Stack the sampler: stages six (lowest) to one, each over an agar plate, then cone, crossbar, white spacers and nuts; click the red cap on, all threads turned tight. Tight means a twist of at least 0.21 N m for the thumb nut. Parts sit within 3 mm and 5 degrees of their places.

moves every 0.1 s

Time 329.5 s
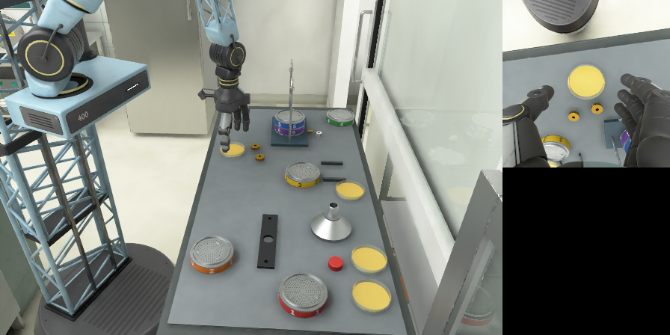C534 R483674558501600500524500597115t500430676i530567678m500568678r470568678e451496536

hold
hold
R501508500t500502500i500498500m500499500r500498500
R500516500t500505500i500495500m500495500r500495500
R500521500t500505500i500495500r500495500
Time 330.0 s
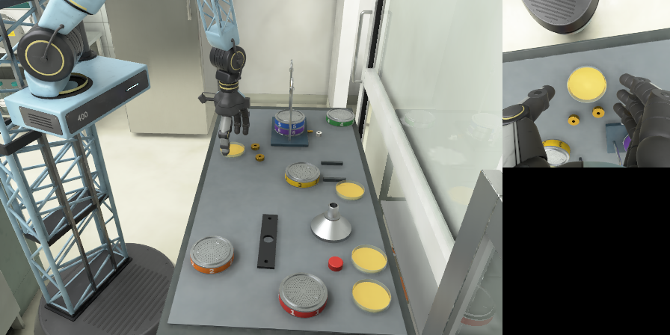C534 R483678558501600500525500597110t500432676i530564678m500565678r470565678e454498537

R501520500i500495500m500495500r500495500
R500516499t500503500i500495500m500495500r500495500
R500510500m500495500r500496500
R500505500t500503500
Rt500504500
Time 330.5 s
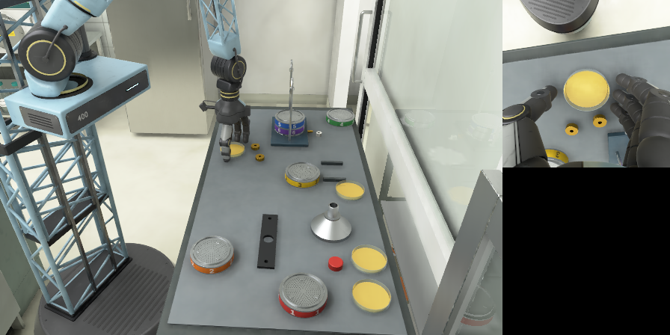C534 R484684558501600500525500597100t500436676i530559678m500559678r470559678e459503542

Rt500501500i500498500r500498500
Rt500505501i500496500m500497500r500496500
Rt500502500i500498500m500498500r500498500
Rt500505500i500496500m500495500r500496500
Rt500507500i500493500m500493500r500493500
Rt500510500i500490500m500490500r500490500
